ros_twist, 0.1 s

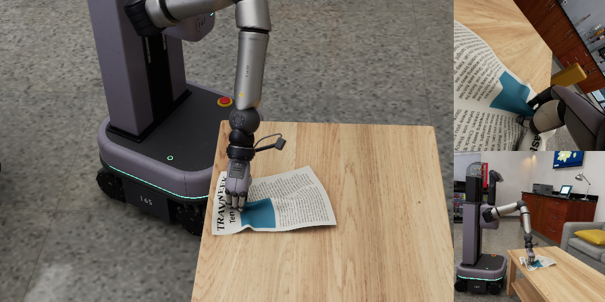R 450 -370 445, 0 -1 -100, 30 -95 1, 3, tips 13 27 104, 13 50 105, 5 37 61, -9 34 54. Camera 1108 -1379 1699, -42 61 -67, 85 53 -5

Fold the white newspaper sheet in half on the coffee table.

twist: {linear: {x: 0.000, y: 0.000, z: 0.000}, angular: {x: 0.00, y: 0.00, z: 0.00}}
gripper: {position: 0.017}
thumb: {thumb_x: -0.001, thumb_y: -0.114, thumb_z: 0.011}
index: {index_x: -0.005, index_y: 0.114, index_z: 0.011}
middle: {middle_x: 0.000, middle_y: 0.000, middle_z: 0.000}
ring: {ring_x: 0.000, ring_y: 0.000, ring_z: 0.000}
